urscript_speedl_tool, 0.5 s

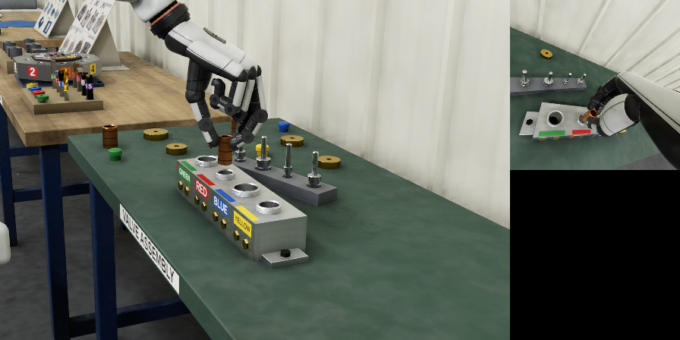R -39 295 1084, 3 100 0, 100 -3 0, 14, tips 21 48 176, 34 83 178, 9 83 177, -14 60 80, -31 59 72. Base. Camera 1275, 1 31 95, 100 -3 0

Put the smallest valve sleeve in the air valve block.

speedl(in_tool([0.002, -0.001, 0.019, 0.00, 0.00, 0.00]), a=5)
rq_move(255)
set_thumb([0.000, 0.000, 0.000])
set_index([0.000, -0.002, -0.001])
set_middle([0.000, 0.000, 0.000])
set_ring([0.000, 0.000, 0.000])
set_little([0.000, 0.000, 0.000])
set_base([0.000, 0.000, 0.000])
